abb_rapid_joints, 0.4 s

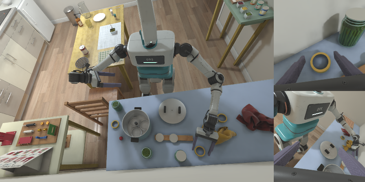R joints 71 51 -23 95 -41 114 -64, 332 -209 421, -34 73 -59, 76 58 29, 128. L joints 40 50 -40 76 -121 43 1, 675 381 45, 70 -15 -70, -21 -98 0, 94. Torso joints 367. Base. Camera 784 147 1161, -44 -23 -87, -15 97 -19
T_ROB_R: MoveAbsJ [70.8,51.3,-23.3,95.2,-41.0,114.3,-63.8], vmax, fine, tool0;
T_ROB_R: g_MoveTo 128.0;
T_ROB_L: MoveAbsJ [39.8,49.6,-40.1,75.8,-121.3,43.3,1.0], vmax, fine, tool0;
T_ROB_L: g_MoveTo 94.3;
Set_torso [366.9];
Set_base [0.0,0.0,0.0];

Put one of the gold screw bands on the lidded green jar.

T_ROB_L: MoveAbsJ [38.6,47.9,-40.7,73.2,-121.9,40.6,0.1], vmax, fine, tool0;
